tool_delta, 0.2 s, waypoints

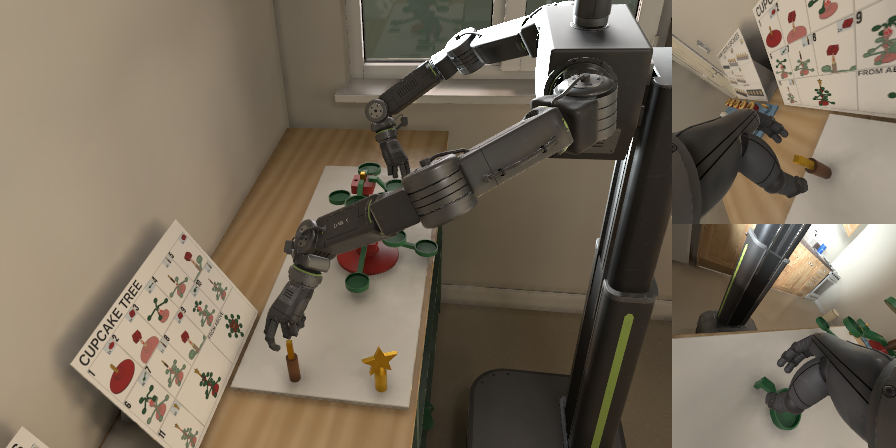R 114 920 1528, 0 100 0, 38 0 -92, 36, tips 12 15 104, 20 64 106, 5 63 105, -9 33 56, -18 33 49. L -161 851 857, 0 100 -1, 68 1 74, 58, tips 13 -4 104, 20 -75 106, 5 -75 105, -8 -33 56, -18 -33 50. Base. Camera 991, -4 57 82, 100 8 0

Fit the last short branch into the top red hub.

R500500507500500500495t500503500i500495499m500497500r500500500l500500500 L500500500500500500499t500500500i500500500m500500500r500500500l500500500 B500500500
